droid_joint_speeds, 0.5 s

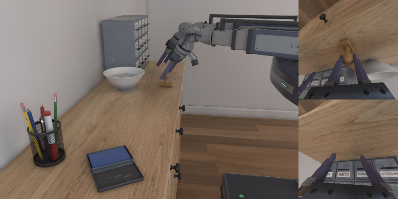R joints 21 61 47 0 -55 0, 651 -400 54, 53 -21 -82, 36 93 0, 80. L joints -31 40 68 -7 -57 13, 611 -133 51, 52 -18 -83, 34 94 0, 31. Torso joints 561. Camera 485 1051 398, 16 -92 -36, -99 -16 -1

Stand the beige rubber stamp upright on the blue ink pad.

[0.00, -0.001, -0.001, 0.00, 0.00, 0.00, 0.00, 0.00, 0.000, 0.000, 0.00, 0.00, 0.00, 0.73, 0.031]
